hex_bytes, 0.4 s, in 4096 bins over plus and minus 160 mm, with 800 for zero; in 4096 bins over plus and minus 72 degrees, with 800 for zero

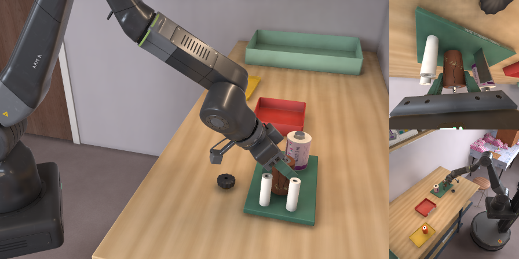R 204 513 735, 67 73 14, -21 0 98, 48. Base. Camera 1372, 0 49 87, 100 0 0

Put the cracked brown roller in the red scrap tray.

7A97F67A37FC7FC802A84800800800
